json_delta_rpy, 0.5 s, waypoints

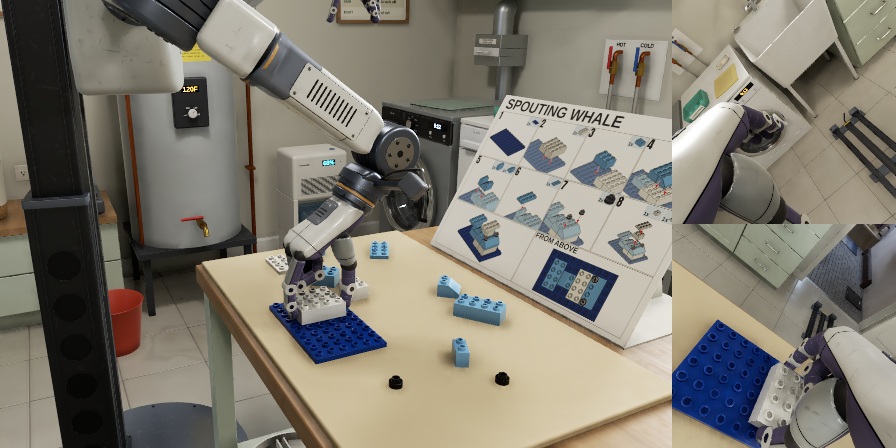R 269 -551 37, 1 -1 -100, -98 -17 -1, 39, tips 15 10 125, 15 83 126, 7 45 62, -10 43 56, -22 42 51. L 560 257 400, 0 0 -100, -100 0 0, 96, tips 15 12 123, 21 -106 124, 4 -106 125, -13 -107 122, -28 -104 102. Base. Camera 93 -1267 390, 25 92 -31, 96 -27 0

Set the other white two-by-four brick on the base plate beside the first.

{"right": {"position": {"x": -0.8, "y": -0.9, "z": 15.4}, "rotation": {"roll": 0.2, "pitch": 0.0, "yaw": 0.1}, "grip": 0.53, "thumb": {"thumb_x": 0.1, "thumb_y": -9.6, "thumb_z": -0.1}, "index": {"index_x": 0.0, "index_y": 10.1, "index_z": -0.6}, "middle": {"middle_x": 0.0, "middle_y": -1.0, "middle_z": 3.0}, "ring": {"ring_x": 0.0, "ring_y": -1.0, "ring_z": 2.0}, "little": {"little_x": 0.0, "little_y": -1.0, "little_z": 1.0}}, "left": {"position": {"x": 0.6, "y": -1.3, "z": 0.2}, "rotation": {"roll": 0.1, "pitch": 0.0, "yaw": 0.0}}, "base": {"forward": 0.1, "left": 0.0, "turn_left": 0.0}}
